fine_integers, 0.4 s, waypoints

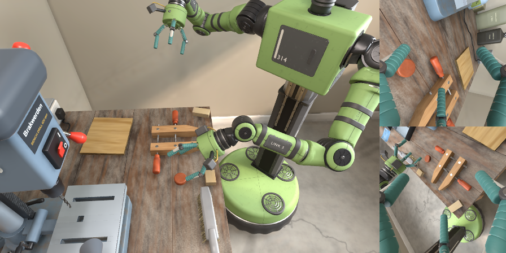R 354 -373 305, 66 35 -67, 33 -93 -17, 102. L 601 -97 124, 70 -51 -50, 43 -26 86, 102. Camera 893 219 760, -50 -45 -74, -67 74 0
35363,-37280,30481,-26086,-3504,-11017,10194,60118,-9699,12429,18911,10091,5336,10200

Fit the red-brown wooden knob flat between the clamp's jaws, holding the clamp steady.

35367,-37261,30492,-26088,-3511,-11018,10200,57619,-8710,8060,20768,10966,4929,10198
